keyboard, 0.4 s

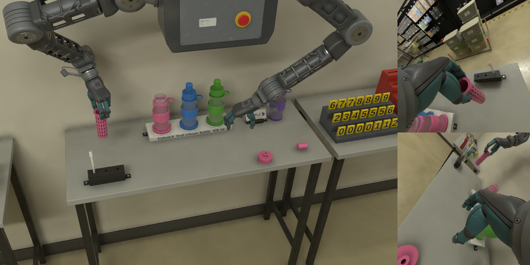R 184 1070 1405, -2 98 19, -100 -1 -3, 80, tips 15 -1 124, 24 94 126, 7 95 126, -10 40 66. L -365 977 1354, 0 100 0, -67 0 75, 34, tips 15 -21 124, 24 -70 126, 6 -71 125, -10 -42 56. Base. Camera 1213, 1 62 79, 100 -1 0

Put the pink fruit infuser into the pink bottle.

R> d77 f47 s30 k7 q13 l1 L> d63 r44 w54 k1 q13 j1 x15
